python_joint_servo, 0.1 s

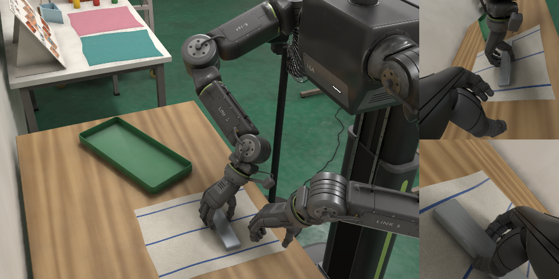R joints 73 6 -116 100 28 -74 108, 426 77 16, 0 0 -100, 99 15 0, 34, tips 13 16 105, 18 64 105, 4 62 106, -10 59 102, -23 58 92. L joints -11 61 -2 127 75 -62 -25, 377 252 113, 1 -2 -100, -57 82 -2, 40, tips 13 -13 105, 18 -65 105, 3 -66 105, -10 -66 102, -23 -68 92. Torso joints 782. Base. Camera 757 861 860, -30 -76 -58, -93 36 0
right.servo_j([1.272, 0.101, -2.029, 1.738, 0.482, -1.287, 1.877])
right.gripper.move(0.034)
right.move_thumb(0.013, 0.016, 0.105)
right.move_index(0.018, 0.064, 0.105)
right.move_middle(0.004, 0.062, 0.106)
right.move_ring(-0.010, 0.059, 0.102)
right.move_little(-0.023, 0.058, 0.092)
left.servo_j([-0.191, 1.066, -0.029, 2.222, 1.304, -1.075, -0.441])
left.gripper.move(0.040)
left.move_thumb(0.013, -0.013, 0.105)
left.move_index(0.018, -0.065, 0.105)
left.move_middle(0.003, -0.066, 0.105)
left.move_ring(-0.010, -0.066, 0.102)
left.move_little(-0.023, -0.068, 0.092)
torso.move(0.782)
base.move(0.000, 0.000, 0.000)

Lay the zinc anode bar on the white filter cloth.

right.servo_j([1.276, 0.102, -2.026, 1.744, 0.486, -1.292, 1.876])
right.gripper.move(0.019)
right.move_thumb(0.013, 0.045, 0.096)
right.move_index(0.018, 0.047, 0.101)
right.move_middle(0.004, 0.051, 0.102)
right.move_ring(-0.010, 0.055, 0.101)
left.servo_j([-0.193, 1.066, -0.028, 2.223, 1.303, -1.074, -0.440])
